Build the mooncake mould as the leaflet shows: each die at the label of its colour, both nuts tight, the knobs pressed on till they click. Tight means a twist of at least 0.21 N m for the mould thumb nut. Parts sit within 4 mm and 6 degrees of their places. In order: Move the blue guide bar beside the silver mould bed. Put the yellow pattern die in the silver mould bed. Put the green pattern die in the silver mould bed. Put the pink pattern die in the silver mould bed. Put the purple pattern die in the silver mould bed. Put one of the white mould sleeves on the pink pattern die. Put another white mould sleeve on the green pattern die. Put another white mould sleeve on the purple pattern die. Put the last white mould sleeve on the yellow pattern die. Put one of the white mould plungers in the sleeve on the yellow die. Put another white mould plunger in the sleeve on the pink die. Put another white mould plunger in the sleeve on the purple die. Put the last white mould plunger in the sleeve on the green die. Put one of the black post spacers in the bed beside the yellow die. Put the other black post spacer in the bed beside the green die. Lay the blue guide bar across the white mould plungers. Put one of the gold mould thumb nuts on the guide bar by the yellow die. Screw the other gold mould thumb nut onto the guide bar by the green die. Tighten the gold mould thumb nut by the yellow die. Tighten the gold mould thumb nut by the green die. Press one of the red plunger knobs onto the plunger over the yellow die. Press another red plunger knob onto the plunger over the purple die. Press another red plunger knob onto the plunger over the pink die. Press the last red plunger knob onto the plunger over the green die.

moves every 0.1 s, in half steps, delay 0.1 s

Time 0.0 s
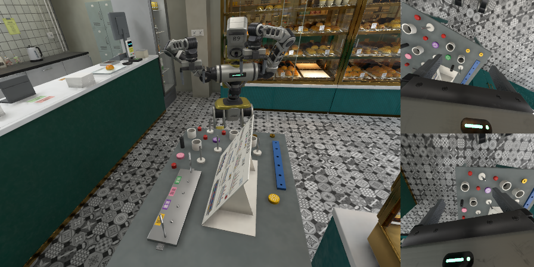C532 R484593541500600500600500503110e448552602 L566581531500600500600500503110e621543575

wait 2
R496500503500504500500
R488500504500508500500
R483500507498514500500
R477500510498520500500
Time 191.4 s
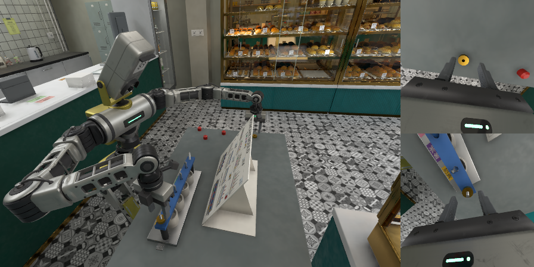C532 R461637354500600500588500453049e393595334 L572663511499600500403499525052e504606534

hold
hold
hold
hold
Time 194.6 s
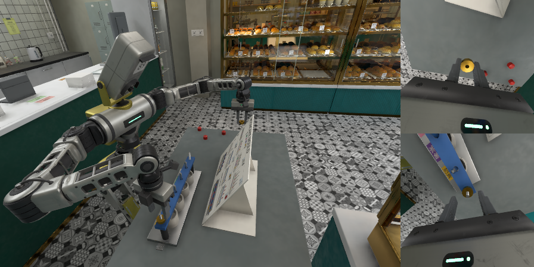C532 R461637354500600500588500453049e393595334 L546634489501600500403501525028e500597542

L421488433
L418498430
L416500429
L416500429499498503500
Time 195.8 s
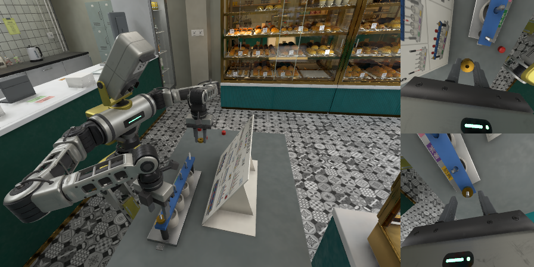C532 R461637354500600500588500453049e393595334 L489632442501600501403500523028e510593509

L445508453
L462508468
L480508483
L492504494
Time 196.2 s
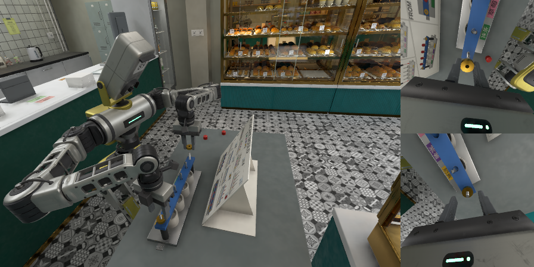C532 R461637354500600500588500453049e393595334 L481633435500600500403500523028e510592499

hold
hold
L500500500
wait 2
L502504499
L502508499
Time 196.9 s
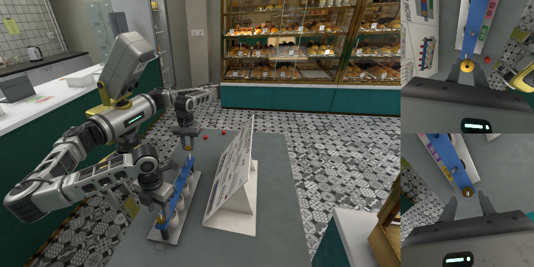C532 R461637354500600500588500453049e393595334 L480634434500600500403500523028e510593498

L502512499
L502516499
L500516500
L500514500
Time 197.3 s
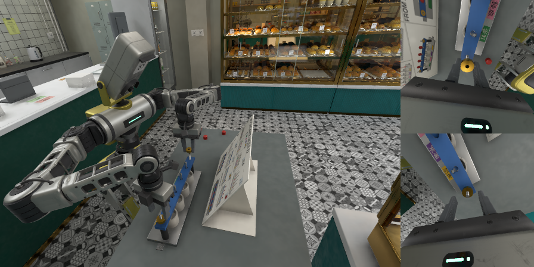C532 R461637354500600500588500453049e393595334 L480637434500600500403500523028e510594498

L500512500
L500510500
L500506500
hold
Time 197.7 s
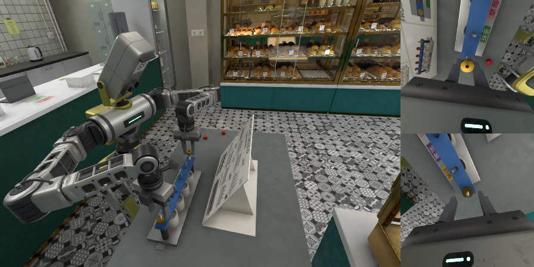C532 R461637354500600500588500453049e393595334 L480640434500600500403500523028e510596498

hold
L500500500
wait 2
L500506500
L500514500
L500522500
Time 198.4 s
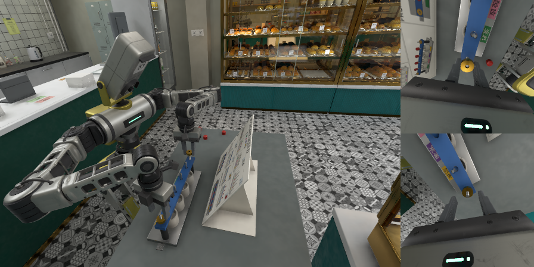C532 R461637354500600500588500453049e393595334 L480641434500600500403500523028e510596498

L500526500
L500522500
L500516500
L500510500
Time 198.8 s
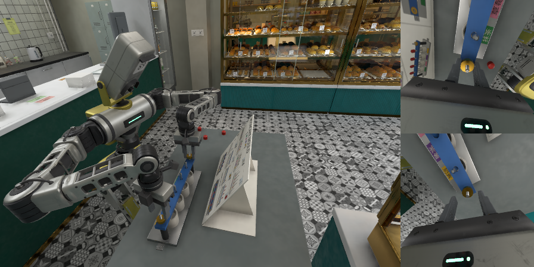C532 R461637354500600500588500453049e393595334 L480646434500600500403500523028e511599499

L500506500
hold
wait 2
R500506500
R500514500
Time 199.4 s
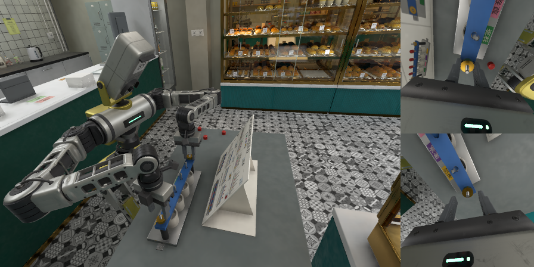C532 R461637354500600500588500453049e393595334 L480646434500600500403500523028e511599499

R501522497
R501528497
R499530498
R500526500
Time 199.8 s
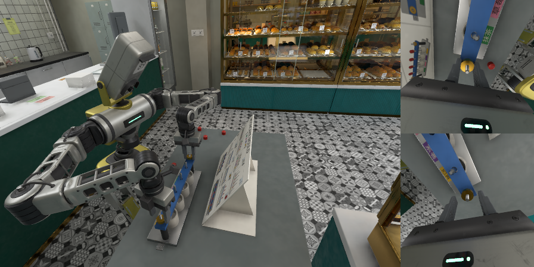C532 R461643354500600500588500453049e392598334 L480646434500600500403500523028e511599499

R500518500
R500510500
R502504499
hold
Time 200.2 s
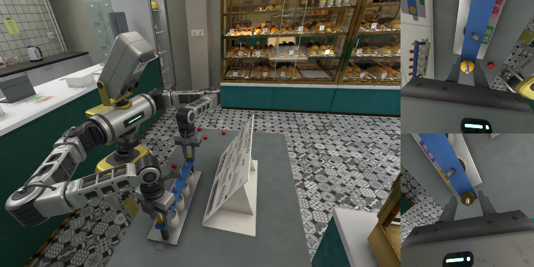C532 R461646354500600500588500453049e392599334 L480646434500600500403500523028e511599499

hold
hold
R500500500500500500465
hold
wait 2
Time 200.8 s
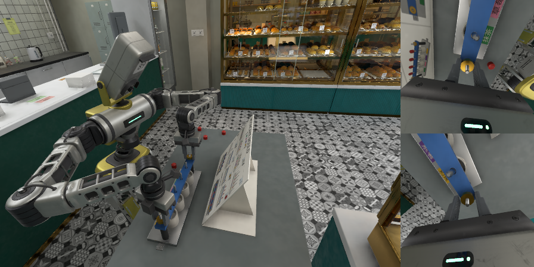C532 R461646354500600500588500453027e392599334 L480646434500600500403500523028e511599499

hold
hold
R500500500500524500500 L500504500500524500500
R500500500500568500500 L500504500500566500500e502500506
R500500500500596500500 L500504500500594500500
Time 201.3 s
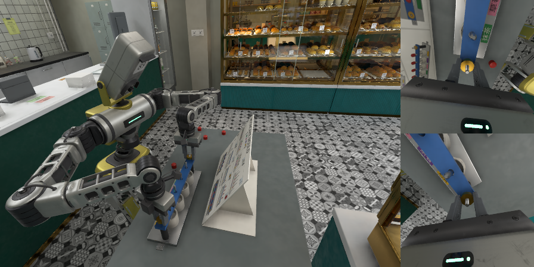C532 R461646354500600500574500433027e392599334 L480646434500600500410500545028e511599499

R500500500500604500500 L500504500500604500500
R500500500500606500500 L500504500498606501500
R500500500500606500500e498492501 L500504500500606500500
R500500500500606500500 L500504500500604500500e500500500
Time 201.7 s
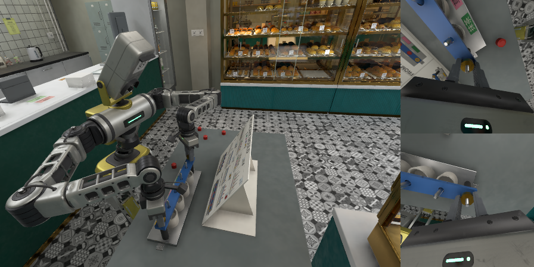C532 R461646354500600500503500400027e392598334 L480646434500600500469500595028e511600499

R500500500500606500500 L500502500500604500500
R500500500500606500500 L500502500500606500500
R500500500500606500500 L500502500500606500500
R500500500500606500500 L500502500500606500500
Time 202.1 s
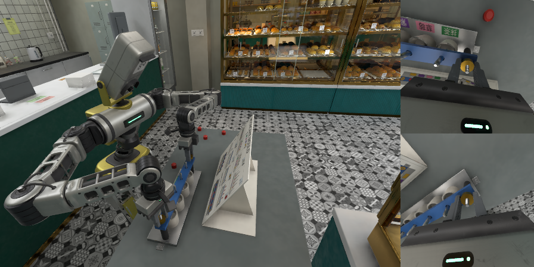C532 R461646354500600500430500429027e392598334 L480646434500600500546500589028e511600499

R500500500500606500500 L500502500500604500500
R500500500500606500500 L500502500500604500500
R500500500500606500500 L500502500500606500500
R500500500500606500500 L500500500500606500500
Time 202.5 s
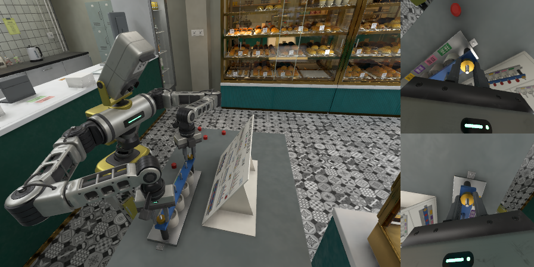C532 R461646354500600500400500502027e392598334 L480646434500600500596500529028e511601499

R500500500500604500500e496494499 L500500500500604500500
R500500500500606500500 L500500500500580500500
R500500500500606500500 L500500500500538500500
R500500500500582500500 L500500500500510500500
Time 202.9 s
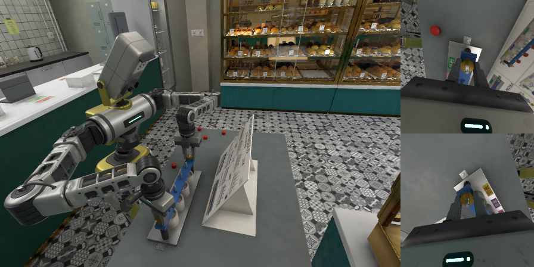C532 R461646354500600500425500566027e392597334 L480646434500600500597500475028e510602498

R500500500500538500500
R500500500500510500500
hold
hold
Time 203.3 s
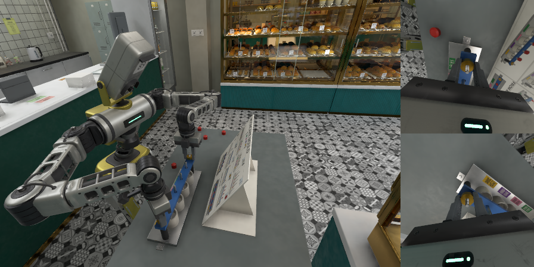C532 R461646354500600500446500584027e392597334 L480646434500600500596500473028e510602498

R500500500500500500512 L500500500500500500510
hold
hold
hold
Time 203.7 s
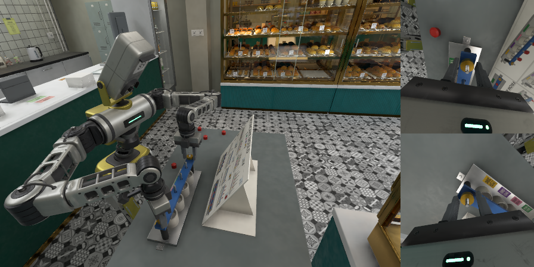C532 R461646354500600500446500584039e392597334 L480646434500600500596500473038e510602498

R500500500500474500500 L500500500500474500500e501492502
R500500500500430500500 L500500500500430500500
R500500500500402500500 L502500499500402500500
R500502500500392500500 L500502500500394500500
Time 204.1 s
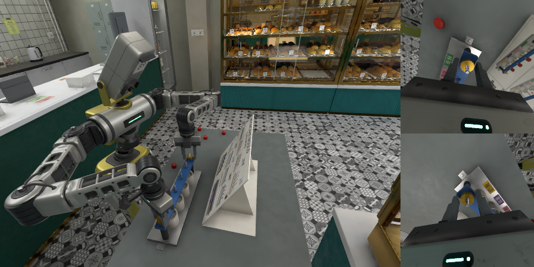C532 R461646354500600500421500561039e392598334 L480646434500600500600500508038e511601499

R500502500500390500500e496496499 L500500500500392500500
R500500500500392500500 L500500500500392500500
R500498500500392500500 L500500500500390500500
R500500500500392500500 L500500500500390500500
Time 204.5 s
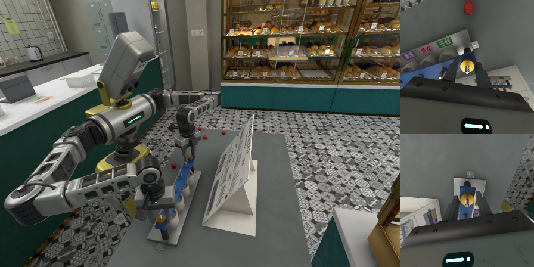C532 R461646354500600500404500472039e392598334 L480646434500600500553500585038e511601499

R500500500500392500500 L500500500500392500500
R500500500500392500500 L500500500500392500500e503494503
R500500500500392500500 L500500500500392500500
R500500500500390500500 L500500500500392500500
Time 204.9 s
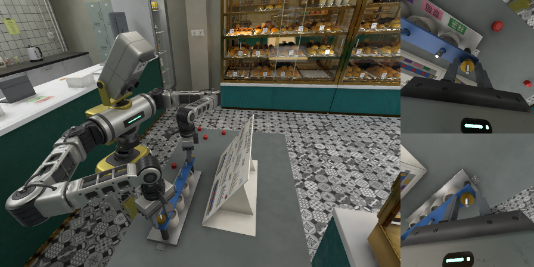C532 R461646354500600500456500410039e392599334 L480646434500600500473500596038e511600499

R500500500500390500500e496496499 L500500500500392500500
R500500500502392499500 L500500500500392500500
R500500500502392499500 L500500500500392500500
R500500500500392500500 L500500500500392500500
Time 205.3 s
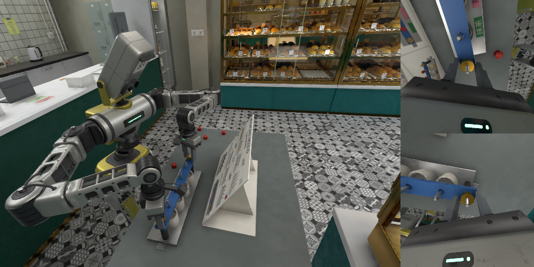C532 R461646354500600501537501407039e392598334 L480646434500600500411500546038e511599499

R500500500500392500500 L500500500500390500500e501492502
R500500500500392500500 L500500500500390500500
R500502500500392500500 L500500500499392498500
R500502500500392500500 L500502500500392500500
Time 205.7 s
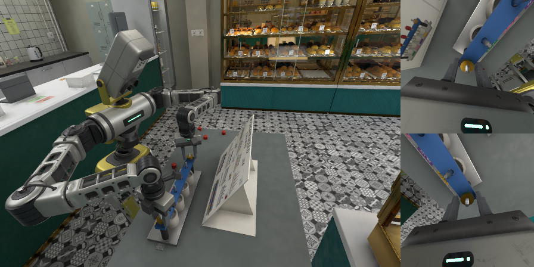C532 R461646354500600500589500455039e392598334 L480646434500600500403500474038e511598499

R500498500500390500500 L500500500500392500500e499492503
R500498500500390500500e496498499 L500500500500392500500
R500498500500392500500 L500498500500392500500
R500498500500392500500 L500498500500392500500
